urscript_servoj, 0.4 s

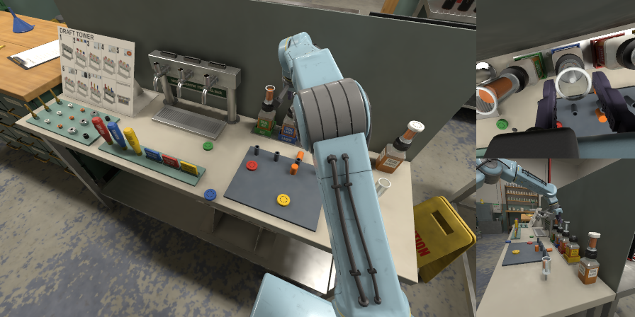R joints -41 48 -24 61 -8 63 7, 689 320 1015, 38 0 -93, -1 -100 0, 40. Torso joints 488. Base. Camera 11 216 1472, 59 26 -77, 41 -91 0
servoj([-0.7139, 0.8402, -0.4149, 1.0595, -0.1394, 1.1007, 0.1214])
rq_move(113)
set_torso([0.488])
set_base([0.000, 0.000, 0.0000])

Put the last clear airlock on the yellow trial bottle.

servoj([-0.7200, 0.6625, -0.4268, 1.2764, -0.1584, 1.1039, 0.0916])
rq_move(84)
